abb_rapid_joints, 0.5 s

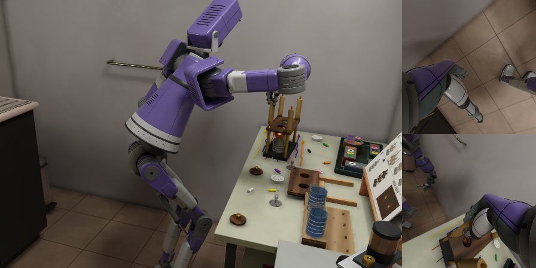R joints 139 58 -104 119 119 -56 -29, 418 -105 1037, 0 0 -100, 13 99 0, 16, tips 14 29 125, 24 58 126, 6 63 125, -10 43 56. L joints -4 24 13 63 44 -59 19, 17 365 485, -53 -61 -59, -30 -52 80, 96, tips 15 12 123, 21 -106 124, 4 -106 125, -13 -107 122. Torso joints 408. Base. Camera -553 -1482 1512, 38 85 -37, 92 -39 5
T_ROB_R: MoveAbsJ [139.4,58.2,-103.5,118.8,119.1,-55.6,-29.0], vmax, fine, tool0;
T_ROB_R: g_MoveTo 15.9;
T_ROB_R: Set_thumb [14.0,29.3,124.6];
T_ROB_R: Set_index [24.2,57.7,125.7];
T_ROB_R: Set_middle [6.0,62.8,125.1];
T_ROB_R: Set_ring [-9.9,43.0,55.7];
T_ROB_L: MoveAbsJ [-4.4,23.8,13.0,62.8,43.6,-58.7,19.4], vmax, fine, tool0;
T_ROB_L: g_MoveTo 96.0;
T_ROB_L: Set_thumb [15.0,12.0,123.1];
T_ROB_L: Set_index [21.1,-105.7,124.2];
T_ROB_L: Set_middle [4.0,-106.2,125.3];
T_ROB_L: Set_ring [-12.5,-106.9,121.5];
Set_torso [407.5];
Set_base [0.0,0.0,0.0];

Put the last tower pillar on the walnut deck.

T_ROB_R: MoveAbsJ [137.3,58.4,-104.3,119.6,116.9,-53.9,-29.1], vmax, fine, tool0;
T_ROB_R: g_MoveTo 1.2;
T_ROB_R: Set_thumb [15.7,47.3,119.5];
T_ROB_R: Set_index [22.1,48.4,122.0];
T_ROB_R: Set_middle [6.0,54.0,121.8];
T_ROB_R: Set_ring [-9.9,42.6,55.7];
